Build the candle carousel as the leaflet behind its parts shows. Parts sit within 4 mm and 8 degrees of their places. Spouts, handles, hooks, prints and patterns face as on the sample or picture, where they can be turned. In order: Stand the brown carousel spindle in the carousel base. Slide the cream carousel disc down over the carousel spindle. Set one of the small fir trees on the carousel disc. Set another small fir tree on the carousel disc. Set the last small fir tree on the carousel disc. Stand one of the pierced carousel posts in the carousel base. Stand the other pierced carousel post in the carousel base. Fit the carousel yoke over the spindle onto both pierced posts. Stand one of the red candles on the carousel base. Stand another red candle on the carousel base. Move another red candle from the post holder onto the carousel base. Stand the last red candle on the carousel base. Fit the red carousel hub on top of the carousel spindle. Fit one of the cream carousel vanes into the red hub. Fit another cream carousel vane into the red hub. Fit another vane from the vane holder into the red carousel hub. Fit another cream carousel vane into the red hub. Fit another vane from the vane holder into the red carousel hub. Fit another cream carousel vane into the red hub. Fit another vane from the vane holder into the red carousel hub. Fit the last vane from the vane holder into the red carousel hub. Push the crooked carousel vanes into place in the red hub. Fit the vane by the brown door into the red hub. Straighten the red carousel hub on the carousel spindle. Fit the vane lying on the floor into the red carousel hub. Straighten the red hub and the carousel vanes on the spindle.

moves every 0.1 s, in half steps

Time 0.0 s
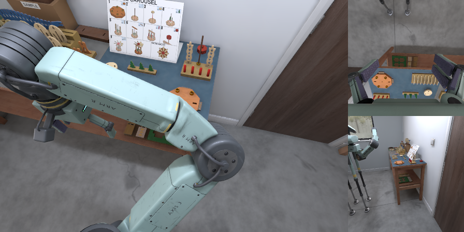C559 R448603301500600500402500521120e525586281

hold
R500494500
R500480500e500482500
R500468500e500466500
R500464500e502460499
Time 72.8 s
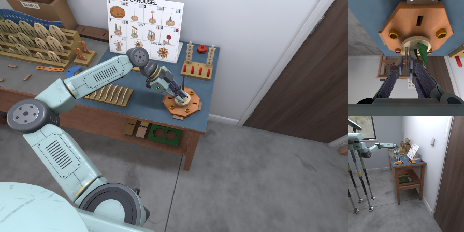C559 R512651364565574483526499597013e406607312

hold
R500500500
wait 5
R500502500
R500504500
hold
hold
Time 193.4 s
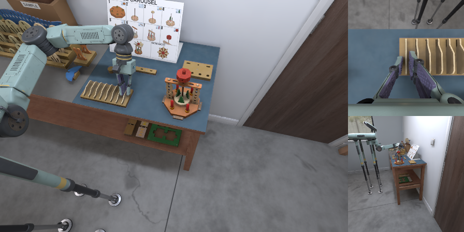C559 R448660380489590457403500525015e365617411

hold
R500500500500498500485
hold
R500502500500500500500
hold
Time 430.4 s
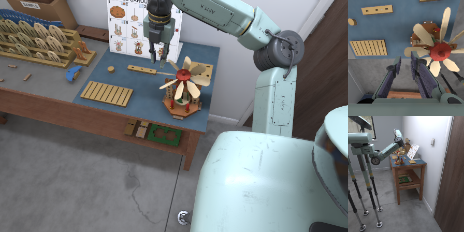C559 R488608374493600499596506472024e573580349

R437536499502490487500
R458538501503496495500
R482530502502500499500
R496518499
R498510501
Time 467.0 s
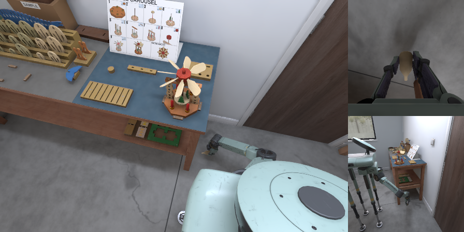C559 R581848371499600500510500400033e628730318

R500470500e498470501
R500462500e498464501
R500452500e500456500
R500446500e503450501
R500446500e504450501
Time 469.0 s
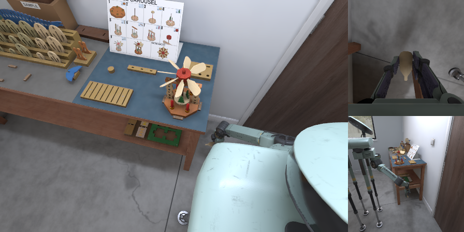C559 R580800371499600500510500400033e629683318

R500460500e498460501
R500462500e498460501
R500468500e494464502
R500480500e494476500
R500490500
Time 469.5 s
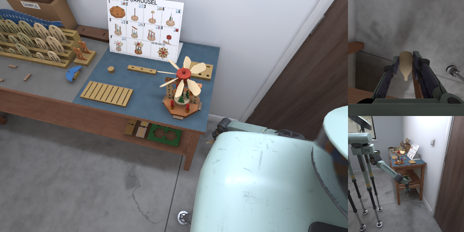C559 R580792371499600500510500400033e628674318

hold
hold
hold
hold
hold
B493501500
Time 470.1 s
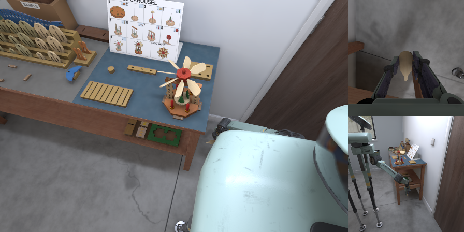C559 R580791371499600500510500400033e628674318

B480502500
B464502500
B451502500
B443503500
B443503499
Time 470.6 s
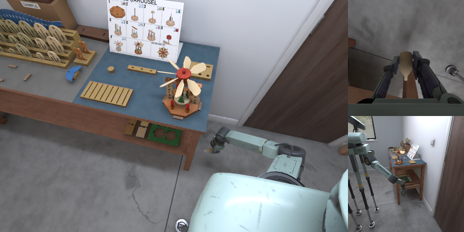C559 R575791352499600500510500400033e622674300

B447503499
B456503500
B471502500
B487501500
hold
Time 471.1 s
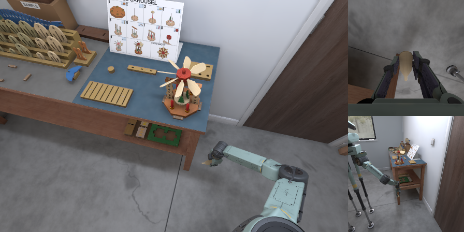C559 R569791333500600500510500400033e616674280

hold
hold
hold
hold
hold
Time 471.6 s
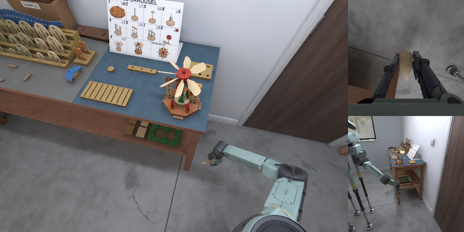C559 R569791334499600500510500400033e617673281

R501488504
R502474508
R503450516500502500500
R503432522500504500500
R505414530500506500500
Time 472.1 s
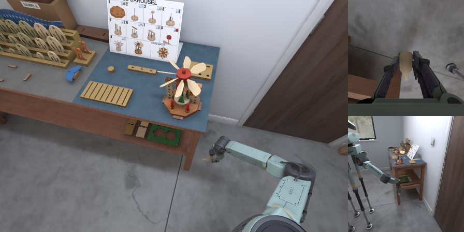C559 R570780338500600501508501400033e620668282

R507404534498506501500
R507396535498508501500
R507396534498510501500
R507398534500510500500
R507394535500508500500
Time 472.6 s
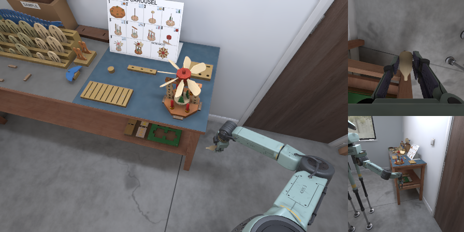C559 R572752347500600500500500400033e625655284

R507398535500508500500
R507396535498508501500
R507398535498508501500
R505396536500508500500
R507396535500510500500
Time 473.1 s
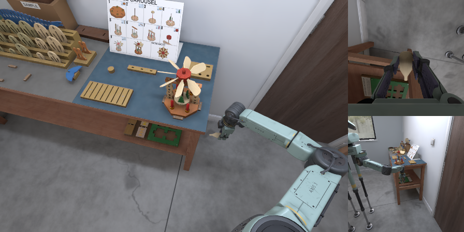C559 R574725356500600500493500400033e627641286

R507396535499510498500
R507398535499510498500
R507396535500508500500
R509396535498508501500
R507398534498508501500
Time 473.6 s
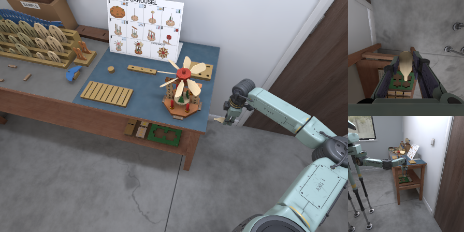C559 R576698365500600499485499401033e626627290

R507400534500508500500
R507396535500510500500
R507396535500510500500
R507398535500508500500
R502402537
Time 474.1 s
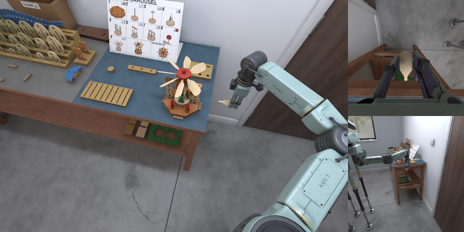C559 R578670374500600499477499403033e621614294

R494404540499504498500
R467432542
R443460546
R428490544502500499500
R424508539
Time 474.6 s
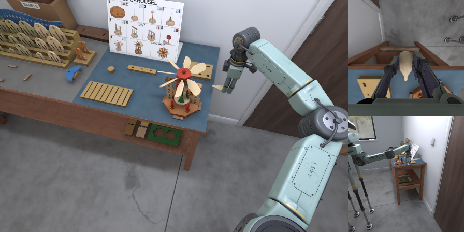C559 R565658385500600499476499403033e608606305

R436520529
R452526520
R468524512
R479518507
R489510504
